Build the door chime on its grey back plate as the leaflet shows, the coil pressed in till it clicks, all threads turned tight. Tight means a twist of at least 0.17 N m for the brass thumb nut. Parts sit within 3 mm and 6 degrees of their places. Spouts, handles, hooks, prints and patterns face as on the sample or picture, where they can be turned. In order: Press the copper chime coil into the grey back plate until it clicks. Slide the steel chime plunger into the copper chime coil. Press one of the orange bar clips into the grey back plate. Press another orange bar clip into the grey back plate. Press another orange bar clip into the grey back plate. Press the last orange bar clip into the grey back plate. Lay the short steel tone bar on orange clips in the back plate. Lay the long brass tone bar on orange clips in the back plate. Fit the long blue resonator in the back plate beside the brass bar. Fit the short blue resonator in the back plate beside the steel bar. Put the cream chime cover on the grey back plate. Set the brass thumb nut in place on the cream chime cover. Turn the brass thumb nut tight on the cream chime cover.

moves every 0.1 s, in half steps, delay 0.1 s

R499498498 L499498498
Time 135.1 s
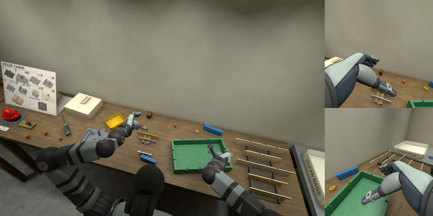C546 R586698364493568573600501509081t513490603i518589604m503590605r489590602e591650274 L483668386570559540541512410081t513510603i518411604m503411605r489410602e402655326

R499496498 L499496498
R499490498e501490502 L499490498e501490502
R499478498e501478502 L499478496e501478502
R499468498e501468502 L499468496e501468502
R499460496e501462502 L499462498e500462500
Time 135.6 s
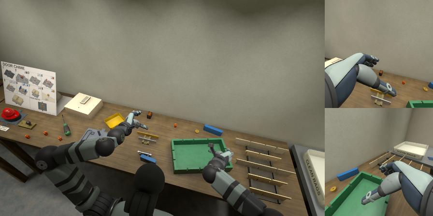C546 R586694364493568573600501509081t513490603i518589604m503590605r489590602e591646274 L483664386570559540541512410081t513510603i518411604m503411605r489410602e402650326

R499452498e500456500 L499452498e502456499
R499444498e498454499 L499444498e504454499
R499450498e498456499 L499450498e502456499
R499456498e500458500 L499456498e500458500
R499458498e501458502 L499458498e500458500
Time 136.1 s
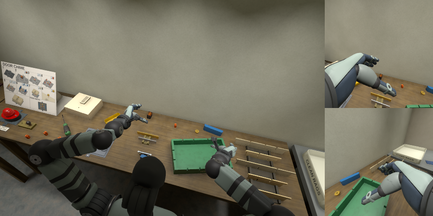C546 R586682363493568573600501509081t513490603i518589604m503590605r489590602e591637273 L483652386570560540541512410081t513510603i518411604m503411605r489410602e402641326

R499456498e501458502 L499456498e501458502
R499456498e501458502 L499454496e501458502
R499458498e501458502 L499458496e501458502
R499456498e501458502 L499456498e500458500
R499458496e501458502 L499458498e500460500
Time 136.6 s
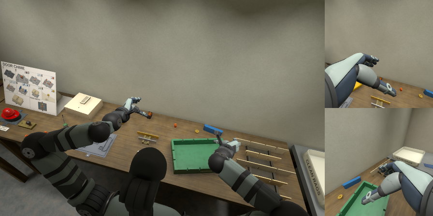C546 R586671364493568573600501509081t513490603i518589604m503590605r489590602e591626273 L483641386570559540541512410081t513510603i518411604m503411605r489410602e402630326

R499456498e500458500 L499456498e501458502
R499458498e501458502 L499460498e499460502
R499458498e501458502 L499458498e501460502
R499458498e501458502 L499458496e500458500
R499458498e501458502 L499458496e500458500
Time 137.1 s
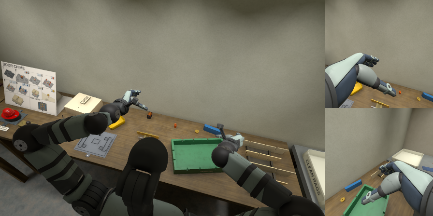C546 R586660364493568573600501509081t513490603i518589604m503590605r489590602e591615273 L484630386570559540541512410081t513510603i518411604m503411605r489410602e402618326

R499456496e501458502 L499456498e500458500
R499458496e501458502 L499458498e501458502
R499456498e499458502 L499456498e501458502
R499458498e499458502 L499458498e501460502
R498458499e499458502 L499458496e501460502
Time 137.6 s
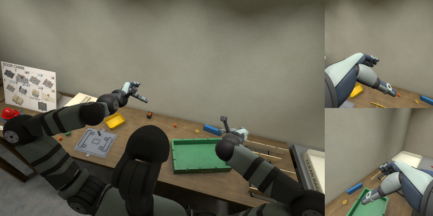C546 R586649364493568573600501509081t513490603i518589604m503590605r489590602e591603273 L484618386570559540541512410081t513510603i518411604m503411605r489410602e402607326

R499460498e501458502 L499462496e499460502
R499468496e502460506 L497468497e497462503
R499478496e504470505 L499476498e499470502
R499488498e501484504 L499488498e501484502
hold
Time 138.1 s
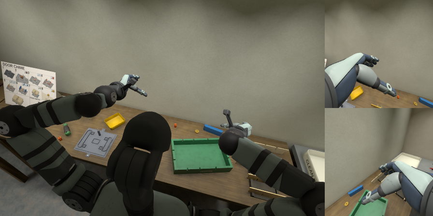C546 R586641363493568573600501509081t513490603i518589604m503590605r489590602e591592274 L483610386570559540541512410081t513510603i518411604m503411605r489410602e402596326

hold
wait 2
E503501
E520506
E550514
E585524
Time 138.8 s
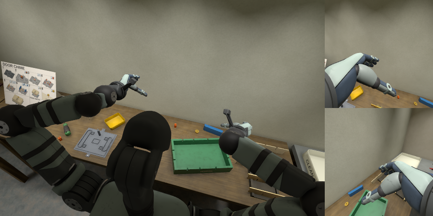C546 R586640364493568573600501509081t513490603i518589604m503590605r489590602e591592274 L483610386570559540541512410081t513510603i518411604m503411605r489410602e401597326

E613532
E627536
E624535
E604530
E570520
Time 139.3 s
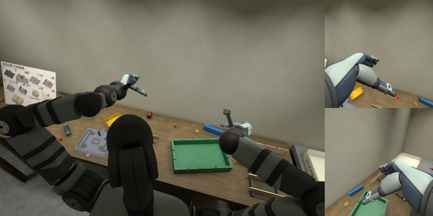C546 R586640364493568573600501509081t513490603i518589604m503590605r489590602e591592274 L483610386570559540541512410081t513510603i518411604m503411605r489410602e401597326

hold
hold
hold
hold
hold
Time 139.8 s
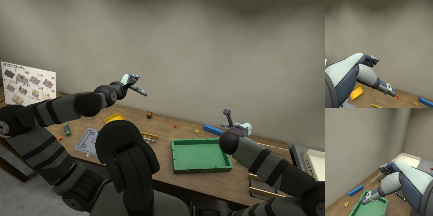C546 R586640364493568573600501509081t513490603i518589604m503590605r489590602e591592274 L483610386570559540541512410081t513510603i518411604m503411605r489410602e401597326

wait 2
E489501
E463504
E429507
E397510
E377512
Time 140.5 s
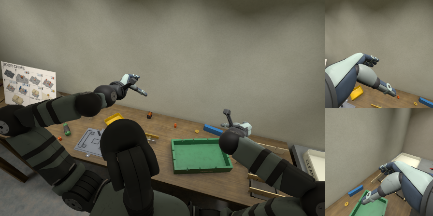C546 R586640364493568573600501509081t513490603i518589604m503590605r489590602e591592274 L483610386570559540541512410081t513510603i518411604m503411605r489410602e401597326

E373513
E386512
E415509
hold
hold
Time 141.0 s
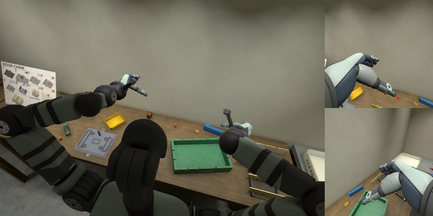C546 R586640364493568573600501509081t513490603i518589604m503590605r489590602e591592274 L483610386570559540541512410081t513510603i518411604m503411605r489410602e401597326

hold
hold
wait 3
B501498500
B505488500
B511473500
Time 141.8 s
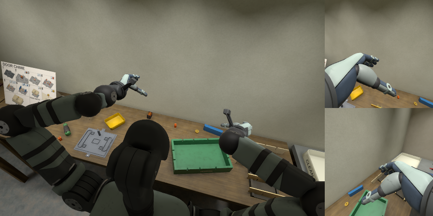C546 R586640364493568573600501509081t513490603i518589604m503590605r489590602e591592274 L483610386570559540541512410081t513510603i518411604m503411605r489410602e402597326

B517459500
B520452500
B520450500
B518455500
B514466500
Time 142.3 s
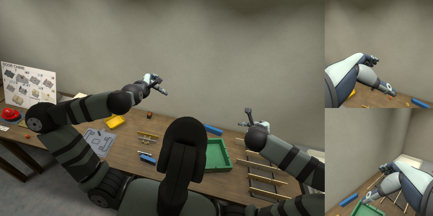C546 R610641367493568573600501509081t513490603i518589604m503590605r489590602e614593277 L507610389570560540541512410081t513510603i518411604m503411605r489410602e425596329

B508481500
hold
hold
hold
hold
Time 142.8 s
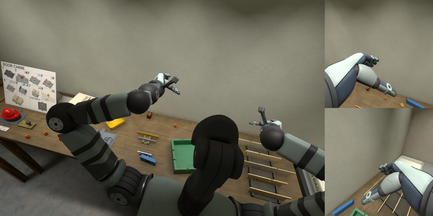C546 R618640368493568573600500509081t513490603i518589604m503590605r489590602e623592278 L515610390570559540541512410081t513510603i518411604m503411605r489410602e433597330

hold
hold
R501500498
hold
hold
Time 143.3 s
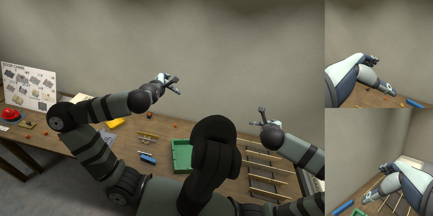C546 R619641368493568573600501509081t513490603i518589604m503590605r489590602e623592278 L517610390570560540541512410081t513510603i518411604m503411605r489410602e434597330

hold
Li501500500r500507501
Lm501500500r500532497
Li502500500m502500500r501553476
Lr502548460
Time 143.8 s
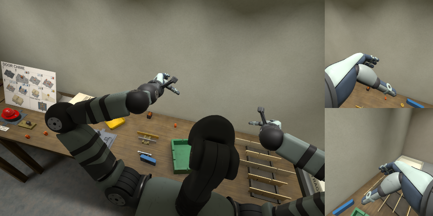C546 R619640368493568573600501509081t513490603i518589604m503590605r489590602e623592278 L516610390570559540541512410081t513510603i518411604m503411605r489420603e434597330

Lr502526458
Lr501506474
Lr501499490
Lr500499496
L497514505498498501500t500497501i500506501m500503500r500500498
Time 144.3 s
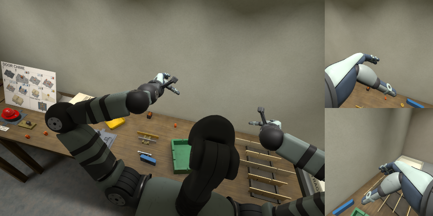C546 R618640368493568573600501509081t513490603i518589604m503590605r489590602e623592278 L516610390570559540541512410081t513511603i520411604m505411605r492466557e434597330

L491538519497492503500t500493501i500510501m500507500
L484562531493486504500t500490501i500512501m500510500
L478580541491482505500t500489500i500511500m500511500
L476590548491480505500t500489500i500511500m500511500
L476594548491480505500t500489500i500510500m500511500
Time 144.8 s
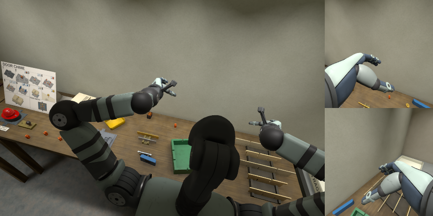C546 R619640368493568573600501509081t513490603i518589604m503590605r489590602e623592278 L513622397565563543549509413066t513501605i520424606m505420605r492466556e435598334

L475594546491480505500t500494500i500504500m500510500
L475592546491480505500t500495500i500503500m500505500e528508536
L476592548489480507500t500496500m500504500e533506537
L476592548489480507500t500490499i500506499m500504499r500500499
L476592550491480505500t500499500i500501500m500501500r499500500e541512543
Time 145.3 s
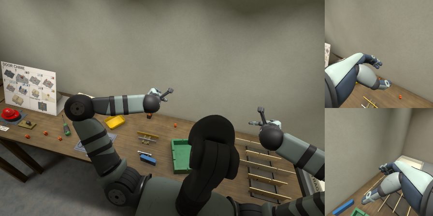C546 R618640368493568573600501509081t513490603i518589604m503590605r489590602e623592278 L506648410553570547563504423046t513490604i520433606m505432605r492466556e442600344

L474590550491480505500t500498500i500501500m500502500r500500501e544512540
R499500498 L472590551489480505500t500502500i500498500m500499500r500500501
L472588551489478505500
L473588553489478507500m500499500
L473586555489478507500
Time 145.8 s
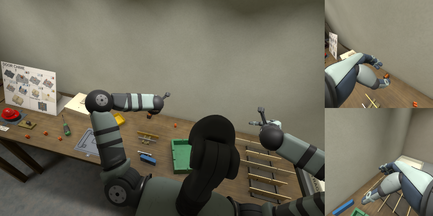C546 R619641368493568573600501509081t513490603i518589604m503590605r489590602e623592278 L498672424541577549577500436040t513487604i520434605m505434605r492466556e453605355

L472586557489476505500
L470586558489476505500
L469586556489478507500
L469586556489478507500
L474582548489480505500
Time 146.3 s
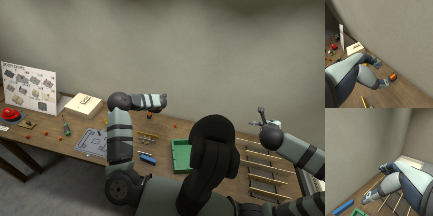C546 R619641368493568573600501509081t513490603i518589604m503590605r489590602e623592278 L491696440525584548589500454041t513488604i520434605m505433605r492466556e466619368

L481576536493484504500
L486568525495488503500
L490562515496492501500
L494554508
L496546501500498500500
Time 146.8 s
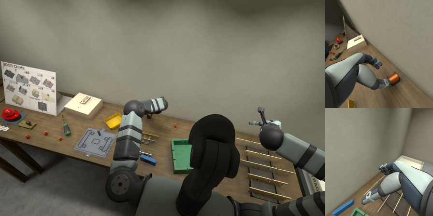C546 R619641368493568573600501509081t513490603i518589604m503590605r489590602e623592278 L486716450516588544594500466041t513488604i520434605m505433605r492466556e477636374

L498532499
L499514496
hold
hold
hold
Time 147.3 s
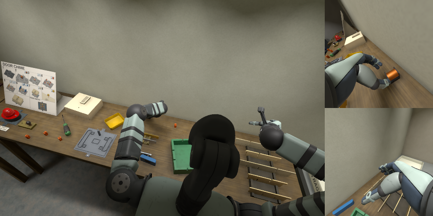C546 R619641368493568573600501509081t513490603i518589604m503590605r489590602e623592278 L485723451516588544594500467041t513488604i520434605m505433605r492466556e479642375

hold
L498498499
hold
hold
L497496497
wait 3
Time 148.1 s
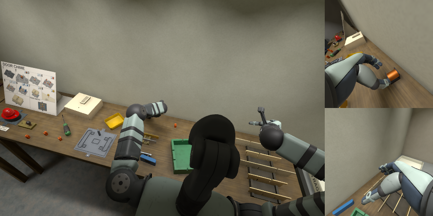C546 R619641368493568573600501509081t513490603i518589604m503590605r489590602e623592278 L485723451516588544594500467041t513488604i520434605m505433605r492466556e478641375

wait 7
L506512513t500498500i500501500m500501500r500500499
L510526528t500492500i500503500m500503500r500500498
L509534525t500498500i500501500m500501500r500500499
L504532514i500501500m500501500
L501530504t500499500i500504500m500504500r500500501
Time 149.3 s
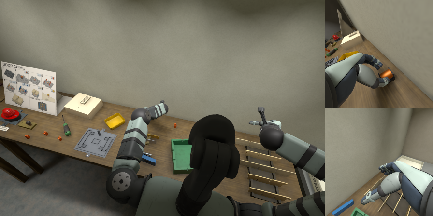C546 R619641368493568573600501509081t513490603i518589604m503590605r489590602e623592278 L487729456516588544594500467036t513484604i520435605m505435605r492466555e484650375

L499526498t500496500
L499516496i500504500m500505500
Lt500496500i500504500m500505500
Lt500497500i500504500m500505500
Lt500497500i500504500m500505500
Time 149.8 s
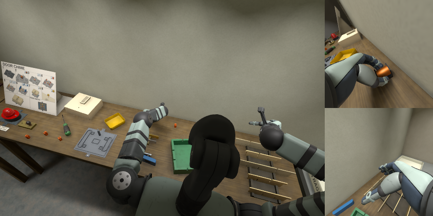C546 R619641368493568573600501509081t513490603i518589604m503590605r489590602e623592278 L487733456516588544594500467027t513480604i520441605m505441605r492466555e485654375

Lt500497500i500504500m500505500
Lt500501500i500504500m500499500
Li500504500m500499500
L499496496t501489498i500504499m500506498r500500499
L499482498t502476493i499508497m500512496r500500497
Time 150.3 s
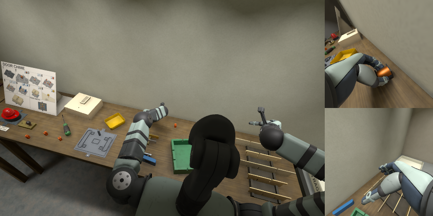C546 R619641368493568573600501509081t513490603i518589604m503590605r489590602e623592278 L487733456516588544594500467024t513481604i520445605m505443605r492466555e485654375

L498466499t502475492i499509497
L498448499t502479493
L499438496t502477492i498511497m499513495r500500498
L505422495500504500500t502475490i498512496m499514494r500500498
L511416493500512500500t503472488i498514495m499516493r500500498
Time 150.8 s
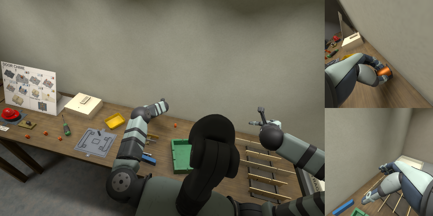C546 R619641368493568573600501509081t513490603i518589604m503590605r489590602e623592278 L487722456516588544594500466019t513477604i520446605m505445605r492466552e483646375

L519434487500522500500t503470487r500500498
L528464482500532500500r500500498
L534484480500536500500t503471488r500499498e465474495
L534494480500536500500
L534498479502536499500
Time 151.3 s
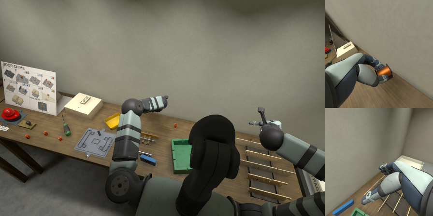C546 R619641368493568573600501509081t513490603i518589604m503590605r489590602e623593278 L494710452526588539583500444019t513477604i520446605m506445605r492466549e475632373

L534496479502536499500t503471487r500499498
L536496478500538500500
L534494479500538500500
L534494479500536500500
L534494480502536499500
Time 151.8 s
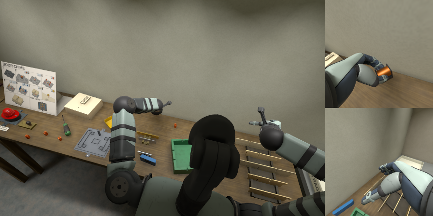C546 R619641368493568573600501509081t513490603i518589604m503590605r489590602e623593278 L504710447538588528559500420018t513476604i520446605m506445605r491464547e468627371

L536494480500536500500
L536490480500536500500
L536490480500538500500
L534490480500538500500
L534488480502536499500
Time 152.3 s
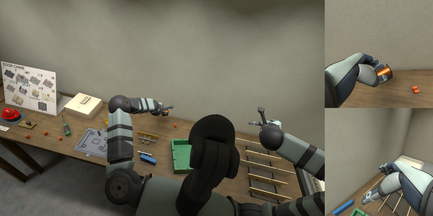C546 R619641368493568573600501509081t513490603i518589604m503590605r489590602e623593278 L515708441545589512526500403018t513476604i520446605m506445605r492464547e463624369

L536488480499536498500
L536488480500536500500
L536486480500536500500
L536486480500538500500
L536488480500536500500
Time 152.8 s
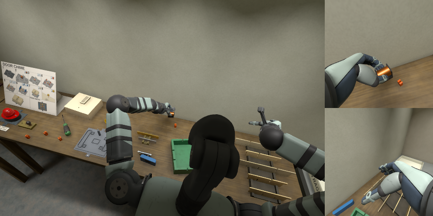C546 R619641368493568573600501509081t513490603i518589604m503590605r489590602e623593278 L524706436547588498496500400018t513476604i520446605m506445605r491464547e462623369

L530490482500532500500
L525490485499524498500
L512494493499514498500
hold
hold
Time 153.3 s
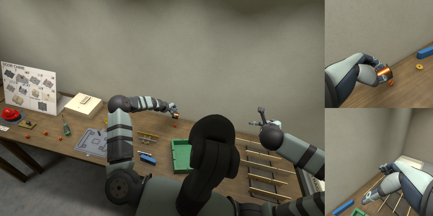C546 R619641368493568573600501509081t513490603i518589604m503590605r489590602e623593278 L530704433545588487474500404018t513476604i520446605m506445605r492464547e463624369

hold
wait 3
B499501500
Lt504471488m498517493r500499500 B498506500
B495513500
L495496497502500499500 B493520500
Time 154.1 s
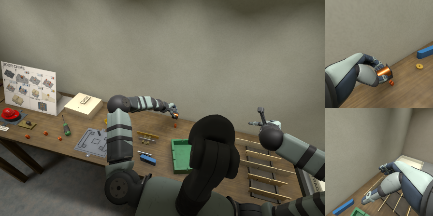C546 R618641368493568573600501509081t513490603i518589604m503590605r489590602e622593278 L530704432545588487474499403018t514477604i520446605m504445605r491464547e462624369

B490526500
B488533500
B486539500
B484544500
B482549500
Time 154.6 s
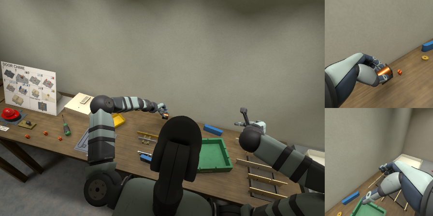C546 R600641366493568573600501509081t513490603i518589604m503590605r489590602e606592276 L511704431545588488474500403018t515477604i520446605m503446605r491464547e446624368

Lt501471487m501514493 B479554500
B478557500
B477561500
B477564500
Lt500471487 B476566500
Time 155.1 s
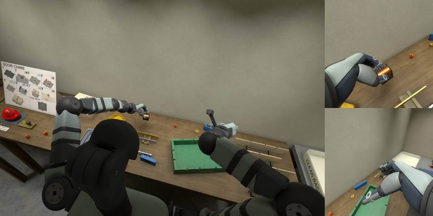C546 R567641363493568573600501509081t513490603i518589604m503590605r489590602e575592273 L479704428545588488474500403018t515477604i520446605m503446605r491464547e415624365

B474568500
B474569500
B474569500
B475568501
B475567501
